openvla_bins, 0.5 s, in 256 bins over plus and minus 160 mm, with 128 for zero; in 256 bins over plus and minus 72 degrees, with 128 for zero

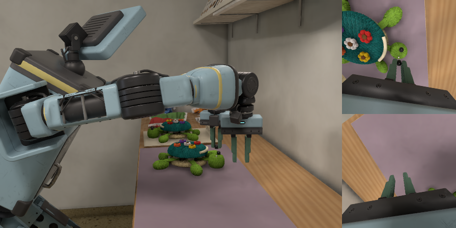R 199 124 897, 3 98 18, -99 1 14, 23. L 166 110 1146, 2 98 18, 92 5 -38, 13. Base. Camera 440, -3 -98 -19

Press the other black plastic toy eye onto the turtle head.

128 128 128 128 128 128 53 128 145 133 128 128 128 0 128 128 128
